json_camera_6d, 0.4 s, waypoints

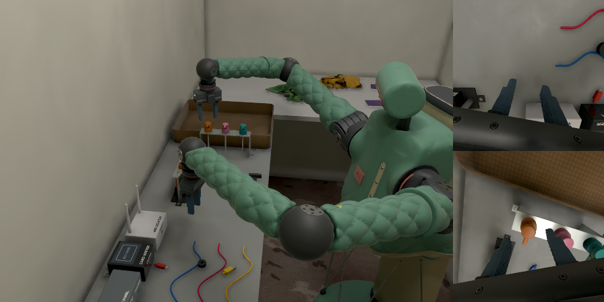R -79 -147 1800, -1 87 50, 92 -20 35, 56. L -106 181 1388, -1 87 50, -34 47 -82, 40. Camera 948, 0 -87 -50
{"right": {"position": [-0.079, -0.147, 1.800], "rotation": [-0.402, -0.458, 0.793, 0.915, -0.196, 0.352], "gripper": 0.056}, "left": {"position": [-0.106, 0.181, 1.388], "rotation": [0.942, 0.178, -0.286, -0.337, 0.467, -0.818], "gripper": 0.040}}

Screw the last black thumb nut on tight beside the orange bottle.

{"right": {"position": [-0.079, -0.147, 1.800], "rotation": [-0.402, -0.459, 0.792, 0.915, -0.196, 0.351], "gripper": 0.056}, "left": {"position": [-0.092, 0.291, 1.263], "rotation": [0.912, 0.211, -0.351, -0.409, 0.451, -0.793], "gripper": 0.040}}
